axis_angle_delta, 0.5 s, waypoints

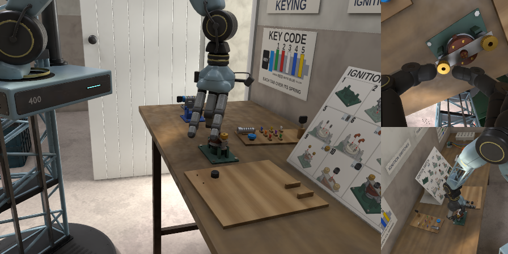R 538 253 79, -1 -1 -100, 18 -98 0, 22, tips 0 -24 158, 30 124 158, 0 22 161, -30 121 160. Camera 887 -555 376, -44 83 -33, 88 48 3

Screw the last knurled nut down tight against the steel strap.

position: 0.1 0.0 -0.1; rotation: 0.01 0.01 1.00 58.4; gripper: 2.3; thumb: 0.0 0.0 0.0; index: 0.0 0.1 -0.1; middle: 0.0 0.0 0.0; ring: 0.0 0.4 -0.4
